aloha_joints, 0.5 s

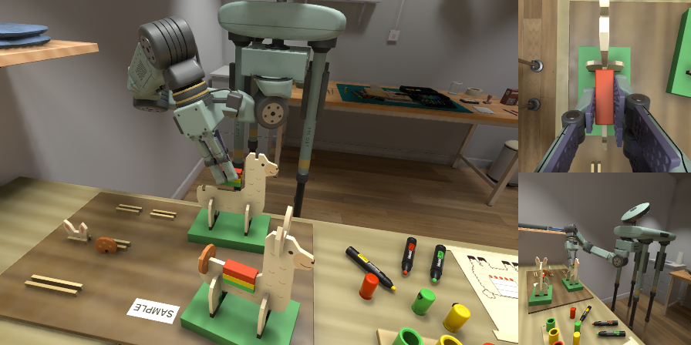R joints 67 96 -61 108 -58 98 -42, 636 -7 978, -2 39 -92, 100 6 1, 16. Torso joints 570. Base. Camera 1071 147 1251, -84 -17 -51, -22 97 5
[1.162, 1.673, -1.064, 1.892, -1.005, 1.715, -0.734, 0.13, 0.570, 0.000, 0.000, 0.000]

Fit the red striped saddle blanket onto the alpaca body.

[1.176, 1.645, -1.088, 1.930, -1.039, 1.686, -0.729, 0.00, 0.570, 0.000, 0.000, 0.000]
